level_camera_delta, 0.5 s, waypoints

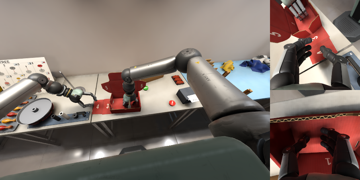R -37 645 363, 0 100 0, -100 0 -8, 30, tips 0 -25 145, 23 24 147, 0 23 147, -23 23 147. L -306 569 342, 72 69 2, -38 42 -82, 24, tips 0 23 145, 23 -17 147, 0 -18 147, -23 -17 147. Base. Head -9 52. Camera 666, 0 78 62, 100 0 0

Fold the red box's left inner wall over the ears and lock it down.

R500510500500500501502t500500501i500503501m500502501r500500501 L474502500536535517484t500487496i500506498m500506498r500507498 B500500500 E501500
